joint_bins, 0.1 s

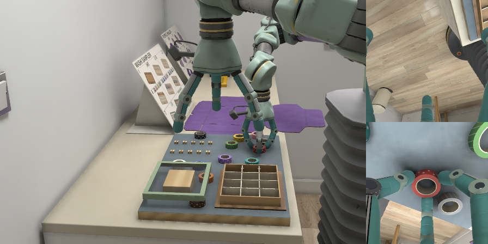R joints 94 53 -114 130 -127 87 -31, 369 -238 42, 0 0 -100, -11 -99 0, 36, tips 0 -27 146, 22 13 147, -23 13 147. L joints 117 45 -98 89 -116 126 -90, 509 286 309, 0 0 -100, 0 -100 0, 142, tips 0 82 147, 71 -41 147, -71 -41 147. Torso joints 339. Base. Camera 529 1103 578, 5 -95 -32, -100 -4 -4

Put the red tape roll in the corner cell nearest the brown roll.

130 128 129 129 130 129 127 35 128 129 128 127 127 127 129 127 127 128 128 128 128 128 128 128 255 128 128 128 128 128 128 128 128 128 128 128 128 128
